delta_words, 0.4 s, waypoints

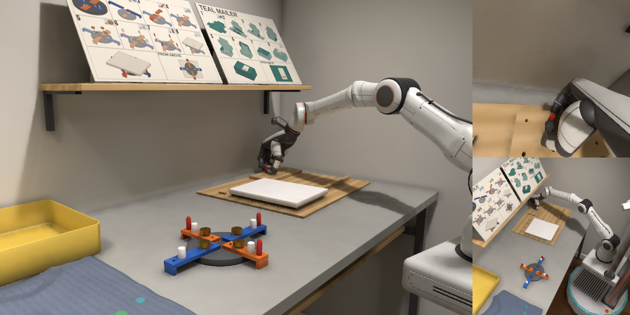R 121 336 1537, -23 97 -12, -42 1 91, 9, tips 25 45 155, 25 88 156, 9 62 105, -14 57 94, -30 55 85. Base. Camera 358, 0 18 98, 100 0 0

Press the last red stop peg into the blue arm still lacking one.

R up 1 tipaway 0 close 7t500505500i501496501m500500500r500500500l500500500
